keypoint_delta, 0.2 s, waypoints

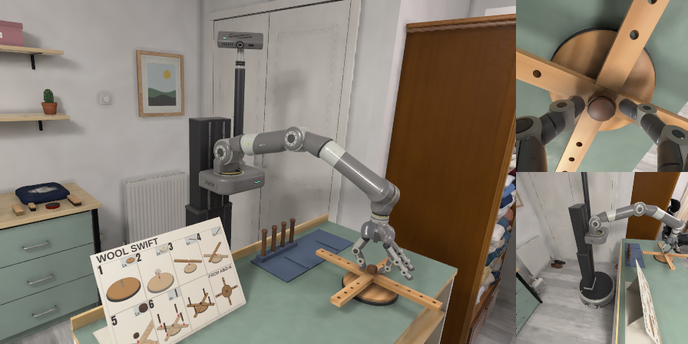R 444 615 1072, 0 100 0, 91 0 -42, 43, tips 0 -34 176, 30 125 157, 0 32 178, -30 121 161. Base. Camera 710, 1 25 97, 100 -4 0

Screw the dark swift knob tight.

R500500499498500475501500527t500500500i500500500m500501500r500504497
